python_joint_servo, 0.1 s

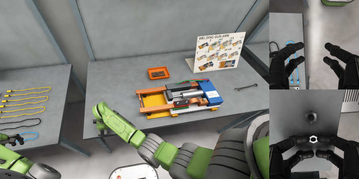R joints -43 12 18 59 157 98 14, 414 154 -11, 0 17 -99, -100 3 0, 13, tips 18 -16 130, 18 13 130, -18 10 129, -18 -8 129. L joints 56 -16 67 62 61 -148 5, 304 533 165, 0 0 -100, -100 -1 0, 45, tips 19 31 146, 18 -31 146, -18 -31 147, -18 31 146. Torso joints 819. Base. Head -9 54. Camera 104 -8 824, 57 -9 -81, -15 -99 0
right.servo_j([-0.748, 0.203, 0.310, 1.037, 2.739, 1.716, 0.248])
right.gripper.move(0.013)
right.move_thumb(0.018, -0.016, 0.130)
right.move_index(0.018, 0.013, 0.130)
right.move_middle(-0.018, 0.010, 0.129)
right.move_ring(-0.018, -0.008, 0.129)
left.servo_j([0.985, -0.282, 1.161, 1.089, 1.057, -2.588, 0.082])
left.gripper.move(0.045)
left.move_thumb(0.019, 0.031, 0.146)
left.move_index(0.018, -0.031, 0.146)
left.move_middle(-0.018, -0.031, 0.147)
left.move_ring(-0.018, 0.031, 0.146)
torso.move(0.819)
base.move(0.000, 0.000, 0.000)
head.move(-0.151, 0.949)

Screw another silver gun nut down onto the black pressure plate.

right.servo_j([-0.747, 0.190, 0.330, 1.057, 2.723, 1.753, 0.234])
right.gripper.move(0.000)
right.move_thumb(0.018, -0.010, 0.127)
right.move_index(0.018, 0.005, 0.126)
right.move_middle(-0.018, 0.005, 0.126)
right.move_ring(-0.018, -0.002, 0.126)
left.gripper.move(0.046)
left.move_index(0.018, -0.032, 0.146)
